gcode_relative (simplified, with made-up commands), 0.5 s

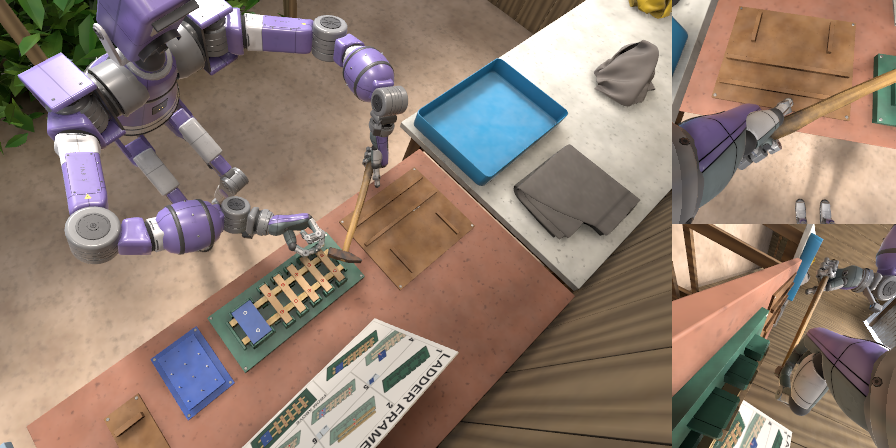R 684 -17 882, 98 -12 -16, 13 99 4, 0, tips 18 39 106, 19 50 108, 6 44 67, -10 42 59. L 581 246 858, -44 -53 -73, -71 -29 64, 0, tips 64 -97 78, 22 -38 63, 5 -41 52, -12 -41 47. Base. Camera 890 -285 1770, -23 36 -90, 74 67 8

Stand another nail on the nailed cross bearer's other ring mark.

T1 G91 G1 X7.3 Y9.1 Z-22.7
T1 M100 (middle) 0.1 -0.1 1.1
T1 M100 (ring) 0.0 0.0 1.1
